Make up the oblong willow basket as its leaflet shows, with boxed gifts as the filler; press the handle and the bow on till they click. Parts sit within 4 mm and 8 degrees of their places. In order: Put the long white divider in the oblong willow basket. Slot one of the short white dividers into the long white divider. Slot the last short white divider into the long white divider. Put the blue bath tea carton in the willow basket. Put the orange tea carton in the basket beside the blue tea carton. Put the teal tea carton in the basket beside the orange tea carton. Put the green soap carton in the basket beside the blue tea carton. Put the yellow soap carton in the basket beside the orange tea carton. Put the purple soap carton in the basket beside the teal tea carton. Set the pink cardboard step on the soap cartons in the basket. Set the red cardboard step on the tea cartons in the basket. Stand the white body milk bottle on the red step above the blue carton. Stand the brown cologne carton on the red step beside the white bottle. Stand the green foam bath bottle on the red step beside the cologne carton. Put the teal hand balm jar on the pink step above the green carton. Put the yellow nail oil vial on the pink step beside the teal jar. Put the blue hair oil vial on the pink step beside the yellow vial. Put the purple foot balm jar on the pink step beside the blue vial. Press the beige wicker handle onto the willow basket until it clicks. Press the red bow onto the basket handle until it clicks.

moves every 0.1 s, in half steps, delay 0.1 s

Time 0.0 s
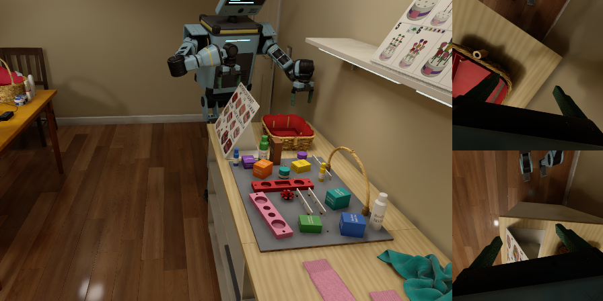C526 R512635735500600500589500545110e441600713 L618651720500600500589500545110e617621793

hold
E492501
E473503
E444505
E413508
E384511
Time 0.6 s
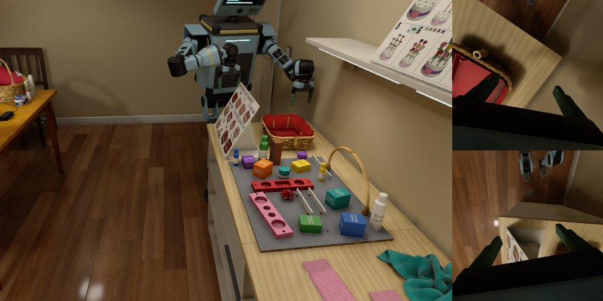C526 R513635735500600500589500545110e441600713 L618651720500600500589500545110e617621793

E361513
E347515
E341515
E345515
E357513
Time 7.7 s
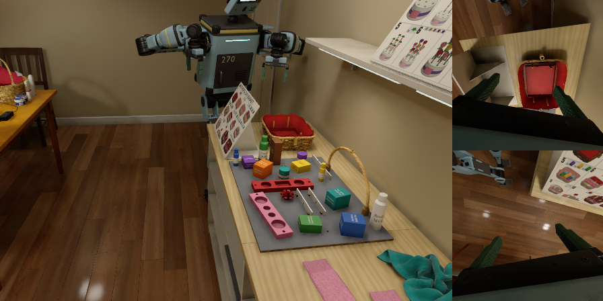C526 R464609719500600500560500420110e393579739 L573616708496600492598502482110e612579777

L470466517505510497500e482424502
L479468516505508497500e483430507
L487476516505504497500e483440507
L492480513503500498500e486450507
L494482509503500498500e487460509
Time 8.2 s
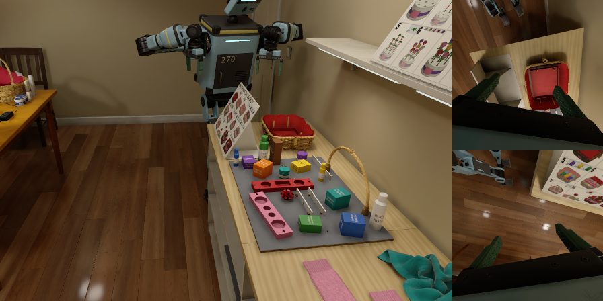C526 R464609719500600500560500420110e393579739 L565607713499600498596500474110e607559778

L499490506e491474504
L499492503e495484503
Le498494501
hold
hold
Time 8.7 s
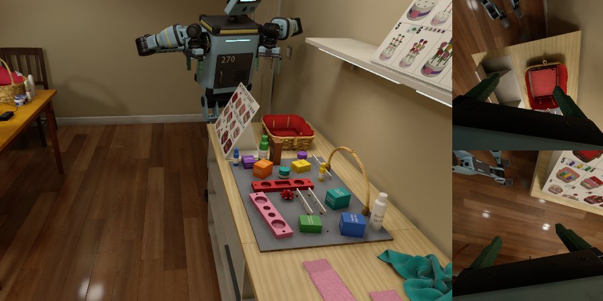C526 R464609719500600500560500420110e393579739 L565604714500600500596500473110e605552779

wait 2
B500499500
B500497501
B499495502
B499492502
B498489503
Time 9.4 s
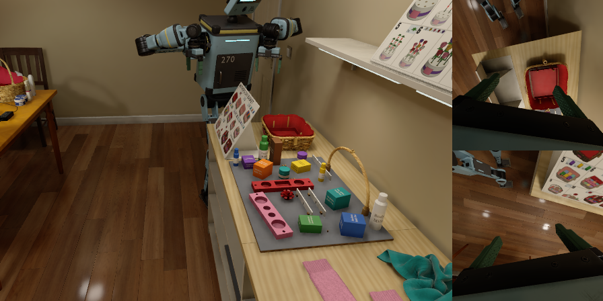C526 R464609719500600500560500420110e392579739 L564604714500600500596500474110e604552779

B498487504
B498485505
B498483505
B497480506
B497478506
